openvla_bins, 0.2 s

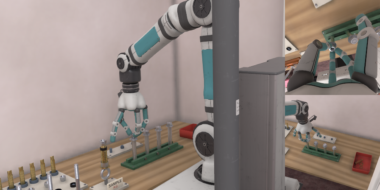R -33 133 1302, 5 98 20, 87 6 -48, 15, tips 0 -15 146, 89 -29 145, 9 13 146, -10 13 147, -89 -29 145. Camera 1337, -5 -98 -20

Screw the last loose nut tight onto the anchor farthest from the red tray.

128 128 127 129 144 131 2 129 119 132 128 128 128 135 134 133 122 136 134 128 128 128
